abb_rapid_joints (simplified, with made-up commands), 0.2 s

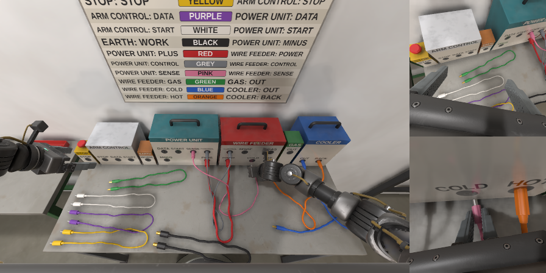R joints 26 32 -56 80 -24 -45 71, 552 -246 17, 49 8 -87, 15 -99 0, 16. L joints 3 76 -4 127 -62 -15 92, 440 415 315, 50 -28 -82, -48 -88 0, 110. Torso joints 930. Base. Head 0 51. Camera 126 0 820, 62 0 -78, 0 -100 0
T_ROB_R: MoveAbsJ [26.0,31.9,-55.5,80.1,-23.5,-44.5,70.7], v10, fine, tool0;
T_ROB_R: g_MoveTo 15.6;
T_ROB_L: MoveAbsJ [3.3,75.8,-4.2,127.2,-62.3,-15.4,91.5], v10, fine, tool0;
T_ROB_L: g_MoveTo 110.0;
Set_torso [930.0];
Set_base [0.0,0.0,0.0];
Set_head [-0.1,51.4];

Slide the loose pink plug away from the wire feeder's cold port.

T_ROB_R: MoveAbsJ [26.0,32.0,-55.5,80.3,-23.7,-44.7,70.9], v10, fine, tool0;
T_ROB_R: g_MoveTo 0.2;
Set_base [0.2,0.0,0.0];
Set_head [-0.1,51.3];
